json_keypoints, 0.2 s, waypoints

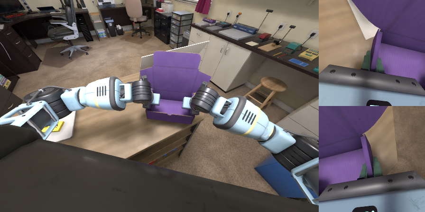R 538 -76 62, 54 3 -84, 4 -100 -1, 9. L 529 140 61, 53 2 -85, 6 -100 1, 9. Base. Head 12 51. Camera 160 15 503, 62 13 -78, 21 -98 0
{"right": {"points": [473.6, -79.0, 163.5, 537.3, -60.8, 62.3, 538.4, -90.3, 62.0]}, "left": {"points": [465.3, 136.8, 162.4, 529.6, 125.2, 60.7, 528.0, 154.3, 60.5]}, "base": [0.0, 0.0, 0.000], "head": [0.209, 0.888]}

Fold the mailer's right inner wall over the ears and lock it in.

{"right": {"points": [464.8, -30.4, 156.7, 529.0, -14.1, 55.6, 529.8, -41.8, 55.5]}, "left": {"points": [450.9, 183.4, 155.9, 515.2, 174.8, 54.1, 513.6, 199.4, 54.1]}, "base": [0.3, 0.5, -0.001]}
